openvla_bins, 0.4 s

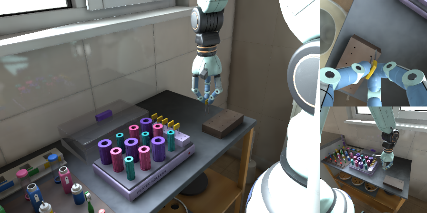R 154 -25 837, 8 90 43, -72 -25 65, 2, tips 0 -12 147, 6 4 146, -6 4 145. Base. Camera 1272, -5 -89 -46

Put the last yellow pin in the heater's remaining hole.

81 154 81 127 129 125 0 128 128 128 128 128 128 128 128 128 128 128 128
